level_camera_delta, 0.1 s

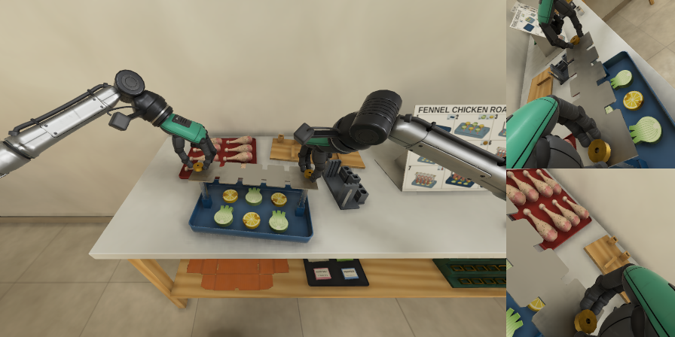R 147 315 351, 0 100 -1, -20 1 98, 25, tips 14 26 124, 24 65 125, 6 68 126, -10 43 56, -22 42 51. L -151 312 384, 1 100 1, -100 1 -5, 26, tips 16 -27 124, 24 -68 126, 6 -67 125, -10 -43 56, -22 -42 51. Base. Head 0 34. Camera 500, 0 65 76, 100 0 0

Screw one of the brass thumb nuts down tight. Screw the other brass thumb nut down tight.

R500501500500444501508t500495500i500505500m500503500r500499503l501499503 L500501499500445500508t500505500i500496500m500496500r500501504l500502503 B500500500 E499500
